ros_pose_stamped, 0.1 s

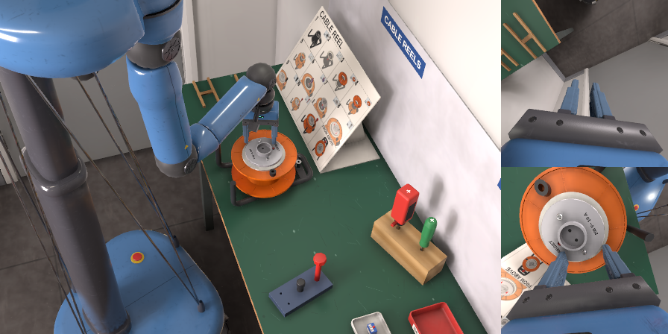R 414 -133 132, 0 -1 -100, -77 64 0, 66. L 371 402 207, 13 8 -99, -53 85 0, 24. Base. Camera -368 -1112 1496, 39 51 -77, 80 -61 0
right_pose: {position: {x: 0.4138, y: -0.1334, z: 0.1320}, orientation: {x: 0.425, y: -0.905, z: 0.002, w: 0.002}}
right_gripper: {position: 0.0658}
left_pose: {position: {x: 0.3712, y: 0.4017, z: 0.2068}, orientation: {x: -0.275, y: 0.958, z: 0.022, w: 0.074}}
left_gripper: {position: 0.0239}
base: {forward: 0.0000, left: 0.0000, turn_left: 0.000}

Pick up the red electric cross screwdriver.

right_pose: {position: {x: 0.4164, y: -0.1416, z: 0.1507}, orientation: {x: 0.401, y: -0.916, z: 0.000, w: -0.002}}
base: {forward: 0.0000, left: -0.0001, turn_left: 0.000}
